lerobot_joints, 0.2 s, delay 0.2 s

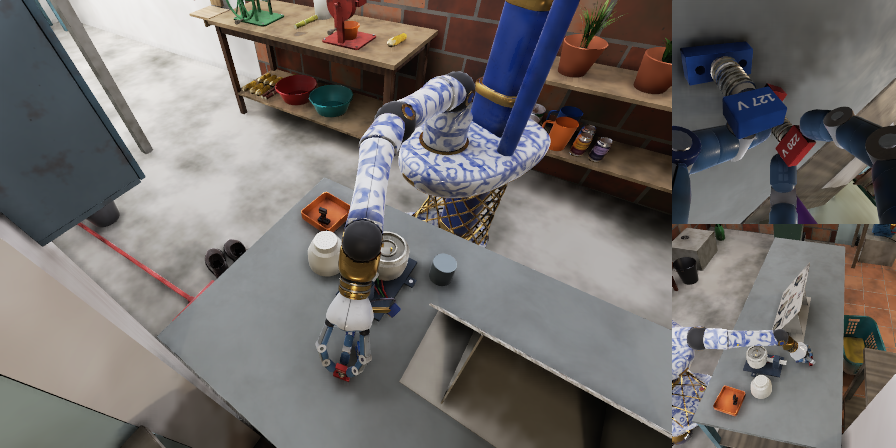R joints -16 74 53 42 -56 40 7, 719 448 43, 46 43 -78, 56 54 63, 23, tips 0 -18 146, 18 10 147, -18 10 147. Torso joints 468. Camera 809 649 716, -29 -58 -76, -86 50 -5
{"j1.pos": -15.5, "j2.pos": 74.3, "j3.pos": 52.7, "j4.pos": 42.4, "j5.pos": -56.3, "j6.pos": 40.0, "j7.pos": 7.4, "grip.pos": 16, "thumb_x.pos": 0.0, "thumb_y.pos": -17.9, "thumb_z.pos": 145.9, "index_x.pos": 18.1, "index_y.pos": 9.7, "index_z.pos": 146.7, "middle_x.pos": -17.5, "middle_y.pos": 9.6, "middle_z.pos": 146.8, "t1.pos": 467.9}

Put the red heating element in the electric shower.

{"j1.pos": -15.6, "j2.pos": 73.8, "j3.pos": 52.9, "j4.pos": 42.2, "j5.pos": -56.0, "j6.pos": 40.7, "j7.pos": 7.1, "grip.pos": 1, "thumb_x.pos": 0.0, "thumb_y.pos": -12.5, "thumb_z.pos": 142.9, "index_x.pos": 7.4, "index_y.pos": 4.4, "index_z.pos": 141.7, "middle_x.pos": -6.8, "middle_y.pos": 4.4, "middle_z.pos": 141.8, "t1.pos": 467.9}
